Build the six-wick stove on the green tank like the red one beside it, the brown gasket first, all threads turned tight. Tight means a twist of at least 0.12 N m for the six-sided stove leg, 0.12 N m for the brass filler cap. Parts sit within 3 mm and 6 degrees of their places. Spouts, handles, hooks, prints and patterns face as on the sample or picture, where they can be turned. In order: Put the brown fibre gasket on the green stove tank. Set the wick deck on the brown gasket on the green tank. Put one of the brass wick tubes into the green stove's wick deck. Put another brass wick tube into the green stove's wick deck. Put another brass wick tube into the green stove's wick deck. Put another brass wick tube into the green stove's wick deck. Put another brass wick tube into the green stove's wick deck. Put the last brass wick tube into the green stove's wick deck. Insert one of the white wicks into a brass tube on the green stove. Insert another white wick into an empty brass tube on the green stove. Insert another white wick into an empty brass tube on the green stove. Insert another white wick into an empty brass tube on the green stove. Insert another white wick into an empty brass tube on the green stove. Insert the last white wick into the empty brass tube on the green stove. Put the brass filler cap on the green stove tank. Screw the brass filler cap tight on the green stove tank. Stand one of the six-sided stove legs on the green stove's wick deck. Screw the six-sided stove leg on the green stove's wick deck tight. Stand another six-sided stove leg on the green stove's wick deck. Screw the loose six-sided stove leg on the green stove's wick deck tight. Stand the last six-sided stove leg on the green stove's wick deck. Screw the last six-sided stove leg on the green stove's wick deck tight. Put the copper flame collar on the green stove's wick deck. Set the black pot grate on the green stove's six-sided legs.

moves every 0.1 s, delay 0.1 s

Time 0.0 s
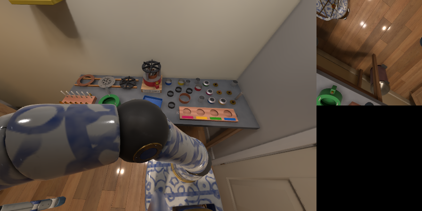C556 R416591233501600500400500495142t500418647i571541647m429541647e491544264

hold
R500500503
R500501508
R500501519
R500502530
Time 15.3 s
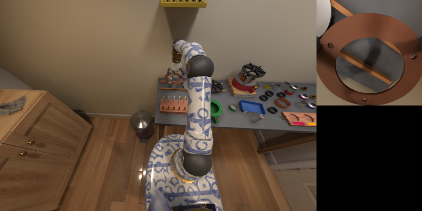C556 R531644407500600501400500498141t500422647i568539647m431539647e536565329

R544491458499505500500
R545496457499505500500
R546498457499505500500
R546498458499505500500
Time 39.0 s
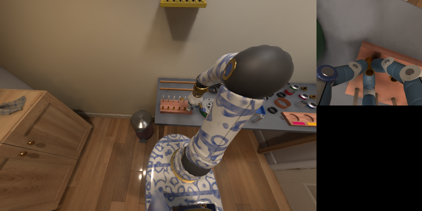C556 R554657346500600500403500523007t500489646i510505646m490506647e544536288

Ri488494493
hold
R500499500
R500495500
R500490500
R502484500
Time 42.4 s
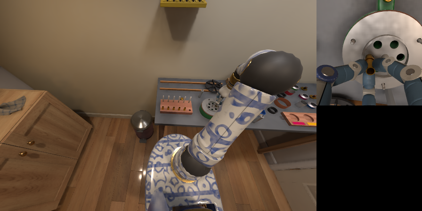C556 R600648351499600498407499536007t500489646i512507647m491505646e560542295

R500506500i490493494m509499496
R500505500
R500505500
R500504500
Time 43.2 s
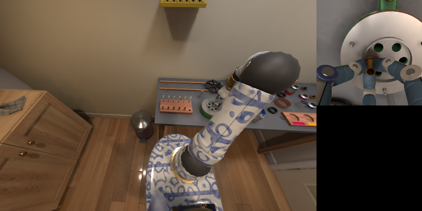C556 R600651351498600498407499536007t500489646i512506647m491505646e561544297

Rm511496494
hold
hold
Rt500505498i492494496m507498497
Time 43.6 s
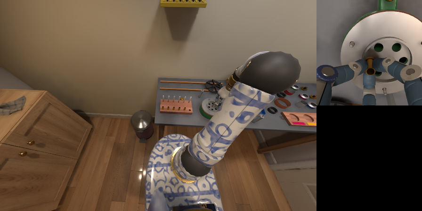C556 R600651351499600498407499536007t500489646i512506647m491505646e561543296

R500500500499500501500t500501499i498499499m502500499
Rt500499500i501500500m499500500
Rt500499500i501501500m499501500
Rt500498500i502501500m498501500
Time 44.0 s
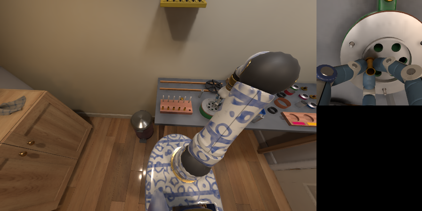C556 R600651351498600497407499536011t500488646i513507647m489506646e561544297

Rt500497500m498502500
Rt500496500i503502500m497502500
Ri504502500
Ri504503500
hold
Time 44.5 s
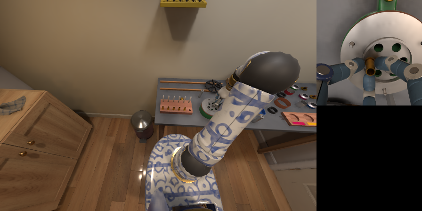C556 R600651351498600497407499536017t500484646i516508647m486508646e561544297

Ri501501500
R499498500
R499495500i499500500
R500490500
R498486500
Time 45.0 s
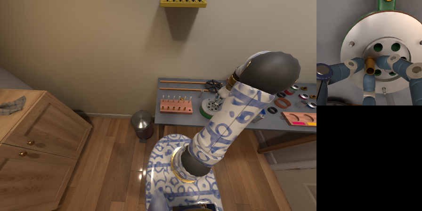C556 R600650351498600497407499536019t500483646i518509647m486508646e561543296

R493485499500499500500i498499500m499501500
R484487498500498500500t500497500i500501500m497502500
R471491497500497500500
R460495496500497500500i501501500
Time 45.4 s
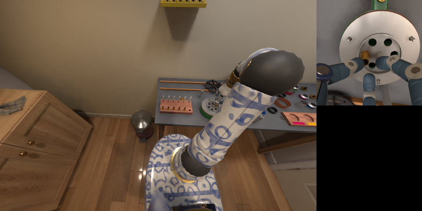C556 R597644351498600498406499535019t500483646i516509647m485509646e557541293

R450499496501496500500
R444502495501495500500
R440504495500495500500
R441505495500495500500
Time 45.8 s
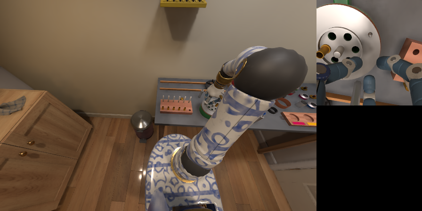C556 R577644349499600499404499529023t500480646i517510647m483510646e548536287

R444507495500496500500
R449508495500496500500
R459510496500497501500
R471511498500498501500
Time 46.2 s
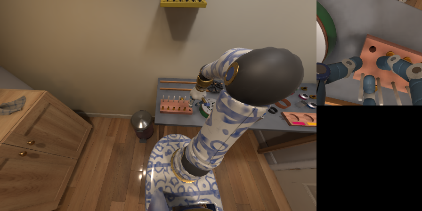C556 R553646347500600499403501523023t500480646i517510647m483510646e541534283

R483511499500498501500
R492509499
hold
R500501500
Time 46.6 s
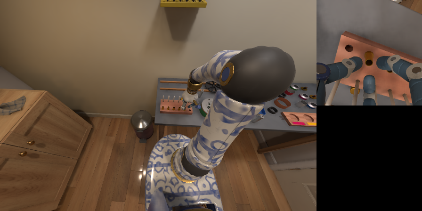C556 R545651346500600499402500521023t500480646i517510647m483510646e540535284

hold
hold
R500502501501500500500
R500505501
R500509501501500499500
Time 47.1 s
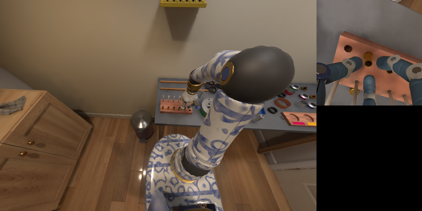C556 R544651346499600500402499521023t500480646i517510647m483510646e540535285

R501512501
R500510500
R500507500
R500503500
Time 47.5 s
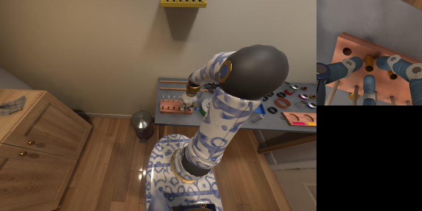C556 R545656346500600500402500521023t500480646i517510647m483510646e541536288

hold
hold
Rt500504500i496497500m504498500
hold
Rt500504500i495497500m504498500
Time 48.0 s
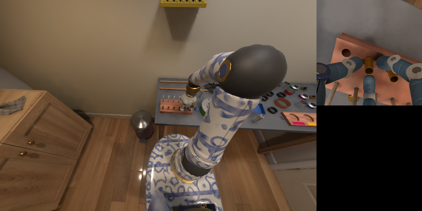C556 R545657346500600500402500521022t500481646i517510647m483510646e541536288

Rt500504500i495497500m504497500
Rt500504500i495497500m504497500
Rt500504500i495497500m504497500
Rt500500501i499500499m502499500
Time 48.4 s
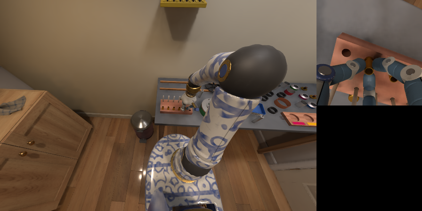C556 R545657346500600500402500521011t500486646i512506647m488507647e541536288

Rt500503498i494497496m505497497
Rt500508496i489494493m510494494
Rt500511494i485492491m514492491
Rt500507496i491495495m509495494
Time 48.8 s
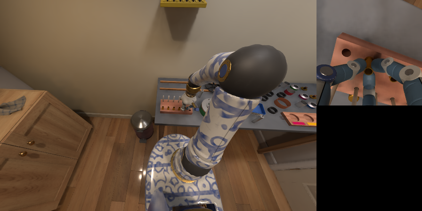C556 R545657346500600500402500521008t500487646i510506646m489506647e541536288

R500500500
Rt500506497m509495495
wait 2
R500495500
R501489500
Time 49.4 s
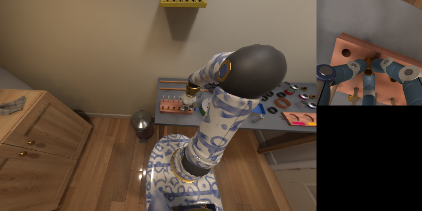C556 R545657346500600500402500521008t500488646i510505646m489506646e541536288

R503483500
R507480499500501500500
R519479499500502500500
R532479498500503500500
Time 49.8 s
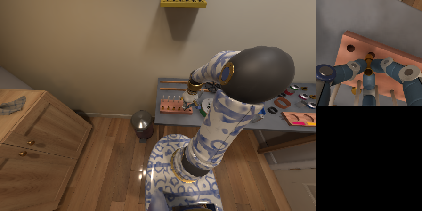C556 R546650346500600501402500521008t500487646i510505646m489506646e540534284

R546480498500504500500
R555482498500505500500
R559484498499505500500t500508496i490495495m511494494
R561485497499505499500t500509496i489494494m512493493
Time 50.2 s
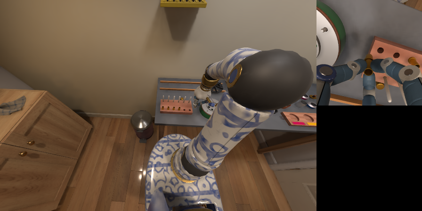C556 R564642346500600501404499526008t500487646i510505646m489506646e542534280

R559489497500506499500t500510495i488494493m513492492
R555495497500505499500
R544505498500504499500
R532513499500503499500
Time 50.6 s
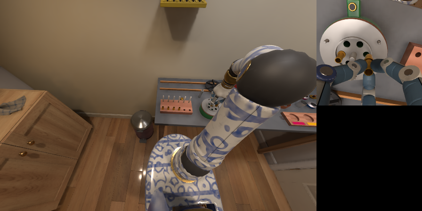C556 R588637344500600500406500534007t500488646i510505646m489506646e549536284

R517514500
R507512500
R501507500t500506497i492496496m509494495
hold
